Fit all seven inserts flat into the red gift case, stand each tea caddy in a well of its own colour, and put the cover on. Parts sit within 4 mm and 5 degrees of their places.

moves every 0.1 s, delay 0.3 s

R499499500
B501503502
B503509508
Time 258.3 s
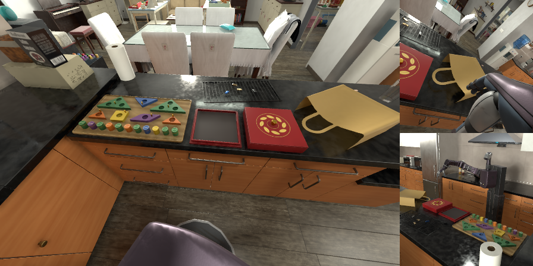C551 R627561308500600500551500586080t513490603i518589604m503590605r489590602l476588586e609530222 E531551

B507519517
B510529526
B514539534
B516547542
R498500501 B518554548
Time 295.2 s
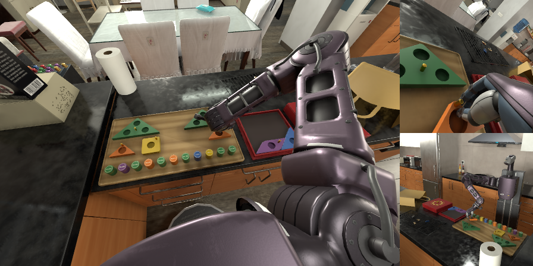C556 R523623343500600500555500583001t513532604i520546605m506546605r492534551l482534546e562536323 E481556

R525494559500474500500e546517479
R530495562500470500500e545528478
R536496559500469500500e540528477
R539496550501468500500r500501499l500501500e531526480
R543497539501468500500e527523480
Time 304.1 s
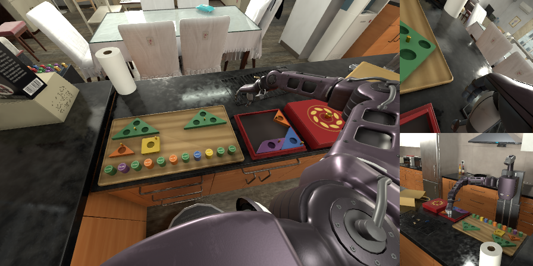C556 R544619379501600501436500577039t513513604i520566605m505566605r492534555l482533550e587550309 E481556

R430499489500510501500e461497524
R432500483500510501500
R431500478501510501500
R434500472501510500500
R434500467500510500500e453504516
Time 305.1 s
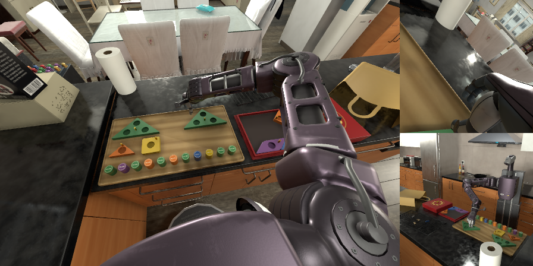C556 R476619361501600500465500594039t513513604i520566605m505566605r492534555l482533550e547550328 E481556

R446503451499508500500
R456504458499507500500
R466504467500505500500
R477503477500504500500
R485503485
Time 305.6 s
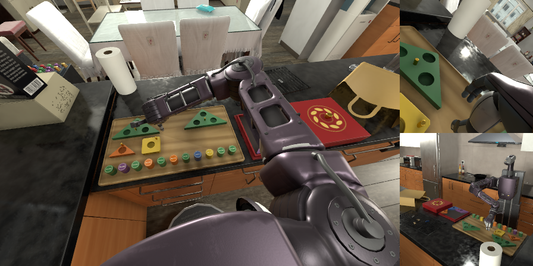C556 R450620339500600500479500598039t513513604i520566605m505566605r492534555l482533550e519555327 E481556

R493501492500501500500
hold
hold
hold
R500507499t500505500i500495500m500496500e496493499
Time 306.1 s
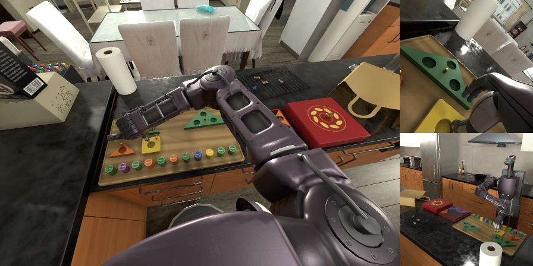C556 R443621332500600500483500598039t513513604i520566605m505566605r492534555l482533550e510556325 E481556

R500514499e493491498
R500519499m500496500e491493497
R500519499t500503500i500496500m500496500e492497497
R500515499t500503500i500496500m500496500e492501497
R500511499t500503500i500496500m500496500e495503498
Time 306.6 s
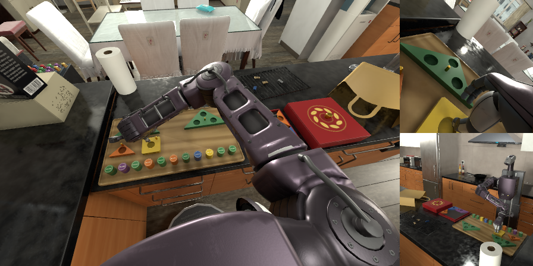C556 R443626332500600500482500598031t513518604i520561605m505562605r492534555l482533550e508554324 E481556

R500506499t500503500i500496500m500496500
Rt500504500i500496500m500496500
R500500499i500496500m500496500
Rt500504500i500496500m500496500
Rt499500500i499500500m501500500
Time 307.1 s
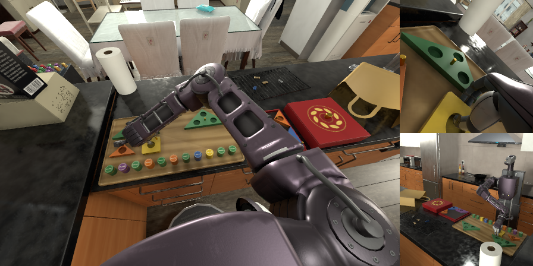C556 R443631332500600500482500598021t513522604i520555605m505556605r492534555l482533550e506555323 E481556

R500499499t500505498i499499499m500499499l500500499
R500496499t501510497i499496498m500497498r500500498l501500498
R500492499t501512497i500495499m499495498
R500483499r500500497l501500498
R501476499i499494499l501500498
R507472503500498500500r500500498e507469502
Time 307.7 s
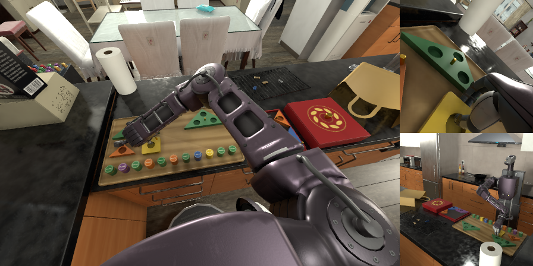C556 R444630332500600500482500598017t513524604i520554605m505554605r492534554l482533549e506554323 E481556

R516474509500497500500r500500498l500500498e516466504
R530481518500495500500r500500498l500500498
R543490525500493500500
R556495532500491500500r500500498l500501498
R563496535500490500500
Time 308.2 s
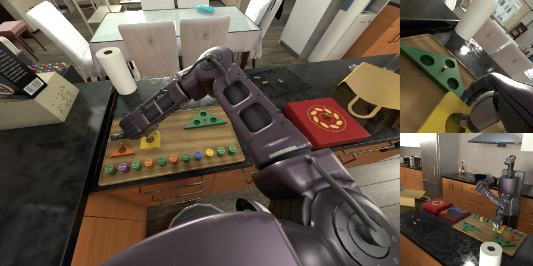C556 R449619336500600500479500598017t513524604i519554605m505554605r492534551l482533546e513543326 E481556

R567496535500489500500
R568496532500489500500r500501499l500501499e580500493
R569497528500489500500e579506486
R569497525500489499500e574510480
R568498521500489499500e569509474
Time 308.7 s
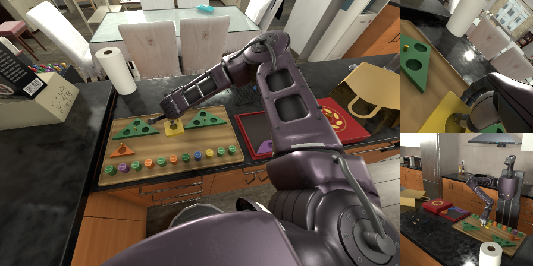C556 R475617350500600500465500594017t513524604i519554605m505554605r492534549l482534544e547540327 E481556

R569498518500489500500r500501499e566511468
R569499513500489500500e559512465
R571499509500489500500e556511460
R572500503500488499500e550513458
R573500499501488499500e543512457
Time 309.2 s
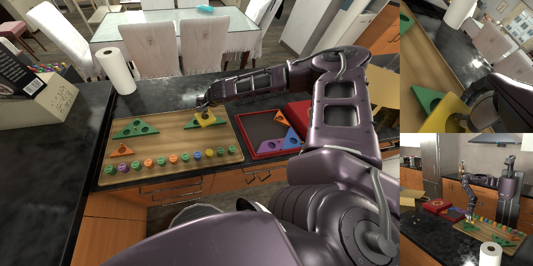C556 R507616361500600500448500586017t513524604i519554605m505554605r492535548l482535543e579545315 E481556

R573501495501488499500
R573501492500488500500
R573503488500488500500
R572503485500488499500
R569503483500489499500
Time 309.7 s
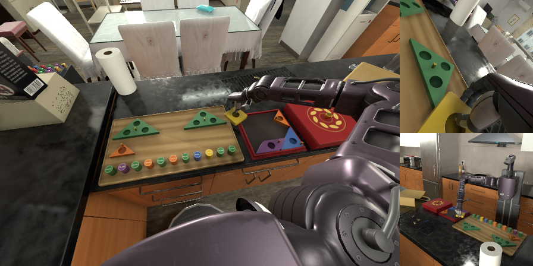C556 R542617362500600500433500575017t513524604i519554605m505554605r492535547l482535543e599551295 E481556

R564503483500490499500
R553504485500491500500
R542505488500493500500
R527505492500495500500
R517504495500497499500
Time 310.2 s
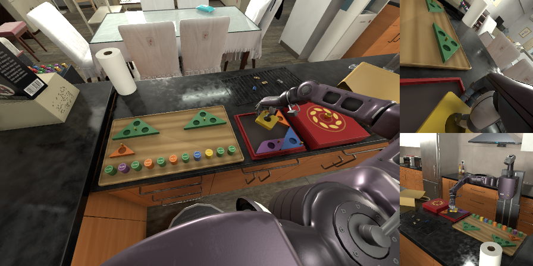C556 R575619356500600500422500562017t513524604i519554605m505554605r492535547l482535543e606553281 E481556

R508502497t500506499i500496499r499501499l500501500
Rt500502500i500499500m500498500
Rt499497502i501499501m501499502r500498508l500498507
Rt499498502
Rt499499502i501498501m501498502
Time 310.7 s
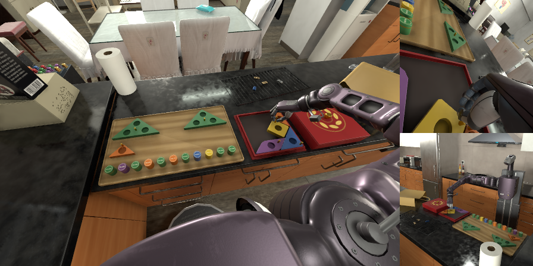C556 R586621352500600500418500557004t513532602i519549604m505550603r492536547l482535543e607554279 E481556

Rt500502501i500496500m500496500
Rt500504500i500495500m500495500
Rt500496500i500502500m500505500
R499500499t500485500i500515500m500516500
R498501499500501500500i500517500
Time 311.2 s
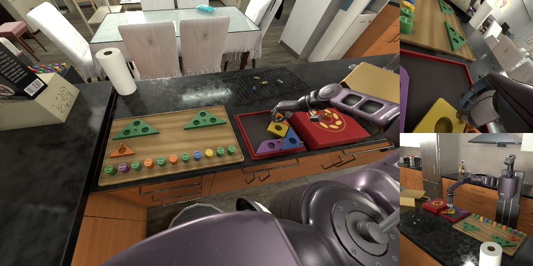C556 R586621352500600500418500557002t513531605i520546605m506546605r492534555l482533550e607554279 E481556

R498503499
R499505499
R499508500
R499512500
R499515500
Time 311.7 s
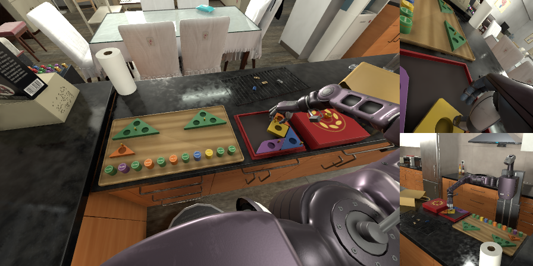C556 R586622352500600500418500558030t513518605i520561605m506561605r492534555l482533550e607554280 E481556

R499517499
R499514499
R499509499
R499504500
hold
